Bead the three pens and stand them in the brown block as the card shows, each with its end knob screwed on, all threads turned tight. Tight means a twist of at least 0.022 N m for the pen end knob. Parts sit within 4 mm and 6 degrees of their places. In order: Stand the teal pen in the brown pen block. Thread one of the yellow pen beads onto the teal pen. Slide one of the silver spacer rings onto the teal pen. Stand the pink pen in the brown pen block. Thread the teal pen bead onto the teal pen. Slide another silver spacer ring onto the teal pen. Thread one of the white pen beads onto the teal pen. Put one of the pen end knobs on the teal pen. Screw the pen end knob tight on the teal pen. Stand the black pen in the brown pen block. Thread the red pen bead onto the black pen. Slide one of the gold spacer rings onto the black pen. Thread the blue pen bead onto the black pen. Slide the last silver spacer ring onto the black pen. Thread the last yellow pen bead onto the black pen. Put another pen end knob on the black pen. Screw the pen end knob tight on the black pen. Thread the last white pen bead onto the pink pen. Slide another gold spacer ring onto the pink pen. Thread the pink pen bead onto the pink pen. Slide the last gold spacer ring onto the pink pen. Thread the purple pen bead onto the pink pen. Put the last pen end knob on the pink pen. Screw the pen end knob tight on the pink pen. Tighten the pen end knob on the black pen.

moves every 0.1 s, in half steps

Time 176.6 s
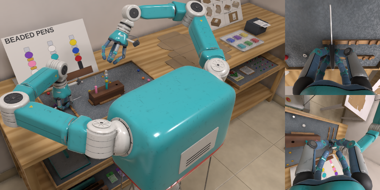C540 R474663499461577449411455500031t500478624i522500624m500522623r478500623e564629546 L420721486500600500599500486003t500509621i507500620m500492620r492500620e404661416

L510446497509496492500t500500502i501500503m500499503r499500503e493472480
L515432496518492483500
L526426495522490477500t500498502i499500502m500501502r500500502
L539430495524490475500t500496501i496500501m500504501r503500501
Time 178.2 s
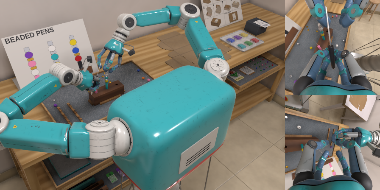C540 R469671492461577449411455500031t500478624i522500624m500522623r478500623e559631545 L460685484546565560584446494000t500506624i507500624m500494624r493500623e399659390

R491518486 L510498497
R496508492
R499502494
hold
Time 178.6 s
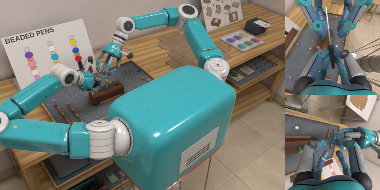C540 R468674491461577449411455500031t500478624i522500624m500522623r478500623e557633545 L461685484546565561584446494000t500506624i507500624m500494624r493500623e399660390

hold
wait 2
R494494501502498497500
R490490500506496492500
R484486491507494488500
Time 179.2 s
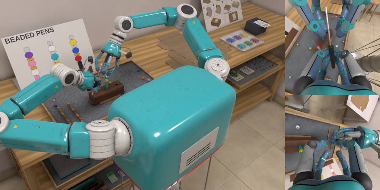C540 R467673491463578449410457499031t500478624i522500624m500522623r478500623e554632544 L461685484546565561584446494000t500506624i507500624m500494624r493500623e399660390

R483482482505494486500
R488484483504496491500
R494488488505498494500e482484484
Re490488490
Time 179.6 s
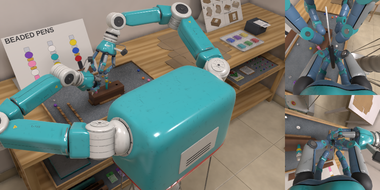C540 R464670488472583452406465494031t500478624i522500624m500522623r478500623e547629539 L460685484546565561584446494000t500506624i507500624m500494624r493500623e399660390

R500496497
hold
R501496498
hold
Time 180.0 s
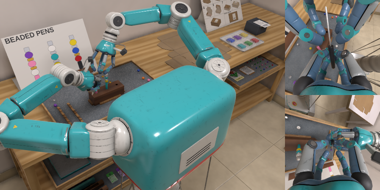C540 R464670488473583452406465493031t500478624i522500624m500522623r478500623e547628539 L460685484546565561584446494000t500506624i507500624m500494624r493500623e399660390

hold
hold
R500502497498498499500t500506500i494500500m500495500r506500500
R496506495497498498500
R494506495497498498500t500506500i494500500m500495500
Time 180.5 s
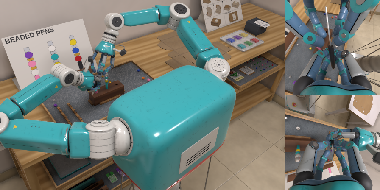C540 R463671488474583450406466493023t500482624i518500624m500519623r482500624e546629539 L460685484546565561584446494000t500506624i507500624m500494624r493500623e399660390

R496504495t500506499i493500499m500494499r506500499
Rt500506500i494500500m500495500r506500500
Rt500506500i494500500m500495500r506500500
Rt500505500i494500500m500495500r505500500
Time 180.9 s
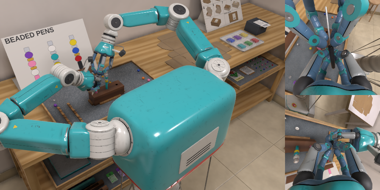C540 R463672487475583450406467493011t500489624i511500624m500514623r488500624e545630539 L460685484546565561584446494000t500506624i507500624m500494624r493500623e399660390

Rt500506500i494500500m500495500r506500500
Rt500506500i494500500m500495500r506500500
Rt500506500i494500500m500495500r506500500
Ri495500499m500494500r507500499
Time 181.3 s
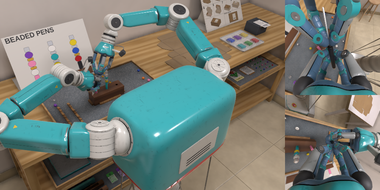C540 R463672487475583450406467493002t500494624i506500625m500509624r492500625e545630539 L460685484546565561584446494000t500506624i507500624m500494624r493500623e399660390

Rm500494500 Lt500493497i490500495m500509495r508500496
Rt500504498i494500497m500496498r505500497 Lt500494497i491500496m500508496r507500497
Rt500507496i489500494m500491494r510500494 Lt500493496i490500495m500509495r508500496
Rt500508495i487500492m500489492r511500493 Lt500492495i488500493m500511494r510500494
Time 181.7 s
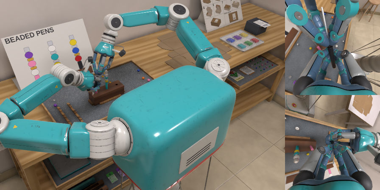C540 R463672487474583450406467493000t500496624i505500624m500508624r494500624e545630539 L460685484546565561584446494000t500506624i507500625m500493624r493500624e399660390

Lt500491495i487500492m500512493r511500493
Ri488500493 Lm500513493r512500493
Lt500492495i488500493m500511493r510500494
Lt500500497i497500496m500503496r502500497
Lt500512500i510500499m500489499r489500500
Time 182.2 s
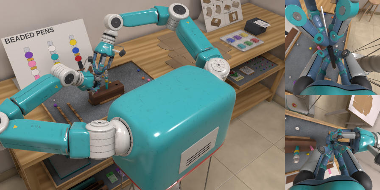C540 R463672487474583450406467493000t500496623i505500624m500508623r494500624e545630539 L460685484546565561584446494001t500507623i507500623m500493623r492500623e399660390

Lt500518499i518500499m500482499r482500500
Lt500516501m500483501r484500501
Lm500488501
hold
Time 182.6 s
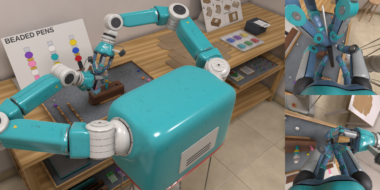C540 R463672487474583450406467493000t500497623i505500624m500508623r495500623e545630539 L460685484546565561584446494034t500524623i523500623m500477623r477500623e399660390

Lt500501500
L498492493
L486476479
L477462465
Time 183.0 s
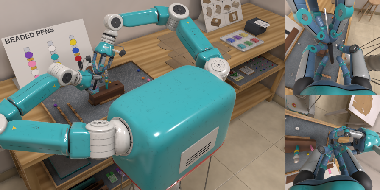C540 R463672487474583450406467493000t500497623i505500624m500508623r495500623e545630539 L458681481546565561584446494036t500525623i525500623m500475623r476500623e399658387

L475460461
Rt500506497i488501493m501488494r509501495 L479466469
Ri488501493m501488493r509501495 L486474479
L492484487
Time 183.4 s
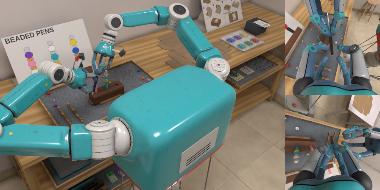C540 R463672487474583450406467493000t500496623i505500624m500508623r495500623e545630539 L454675475546565561584446494036t500525623i525500623m500475623r476500623e399654378

L498492493
Ri488501493m501488493r509501495
hold
Rt500506496m501488493r509501495
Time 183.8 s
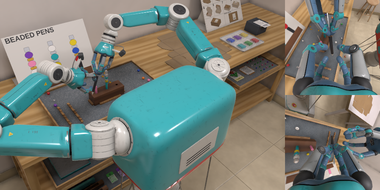C540 R463672487474583450406467493000t500497623i505500624m500508623r494500624e545630539 L454675474546565561584446493036t500525623i525500623m500475623r476500623e399654377

R507496500501500498500m501488493r509501495 L497496500499498502500t500494500i496500500m500505500r506500500
R523494502508502496500t500507496m501489494r509501495 L489496504493494502500
R544492508513504492500m502489494r509501495 L480500507488488503500i496500500m500505500
R564496518521506488500m502489493r509501495 L469508511480482503500t500498499i499500500m500502499r503500499
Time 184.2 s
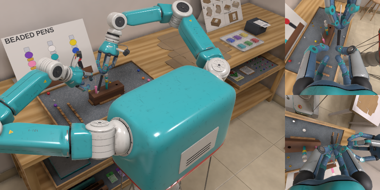C540 R470671489477587457404471493000t500497623i504500624m500508623r494500624e548627539 L450676476541569559585447503026t500519623i521500623m500480623r481500623e399653379

R574502531526508485500m502488493r509501495 L459514514476478505500t500499500i498500501m500502500r501500500
R567512543528508483500m502487493r509501495e544464501 L456516515475476506500i498500500
R553524555526508482500m502488493r509502495e531474499 L459518514474476505500
R531530566526508482500m502488493r508502495 L459520514474476505500
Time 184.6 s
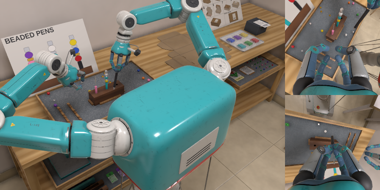C540 R483676500487596477401485494000t500497623i505500624m500508623r494500623e558620540 L440680479528581551584453528024t500518623i520500623m500481623r481500623e399650385

R509530572528508483500m502488493r508502495 L458522516474476508500i499500500
R489526572526508485500m502488493r508502495 L457522517474476508500
R481522566524506485500m502488493r508502496 L458522516474476505500
R480514550518504489500m502488493r508502496 L459522514474476505500
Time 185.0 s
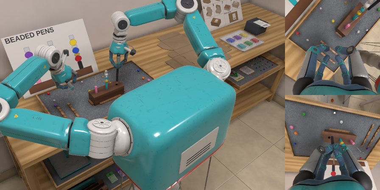C540 R481682516497600495400497498000t500497623i505500624m500508623r494500623e553620538 L430686482516591537578465551024t500518623i519500623m500481623r481500623e400649393

R484506531513504492500m502488493r508502496 L459522514475476506500
R492500517508502496500m502488493r508502496 L459522514475476506500
R496498509504502498500m502488493r508502496 L461522515475476506500
Rm502488493r508502496 L461524515475476506500
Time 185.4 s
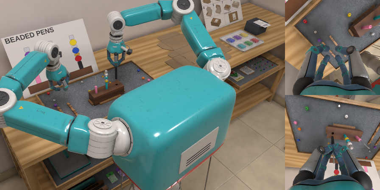C540 R479683520500600500400500500000t500497623i505500624m500508623r494500623e549621536 L421691486507598521568480570024t500518623i519500623m500481623r481500623e401648403

R500498500502500501500m502488493r508502496 L461524515475478506500
Rm502488493r508502496 L464526515475478506500
Rm502488493r508502496 L468524513478480506500
Rm502488493r507502496 L477518508484484505500
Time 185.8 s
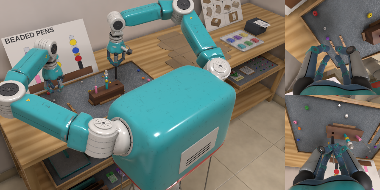C540 R479683520500600500400500500000t500497623i505500624m500508623r494500624e549621536 L413697489501600504557496582024t500518623i519500623m500481623r481500623e404649413

Rm502488493r507502496 L488512503490490503500
Rm502488493r507502496 L496506502494494501500
Rm502488493r507502496 L497502500
Rm502488493r507502496
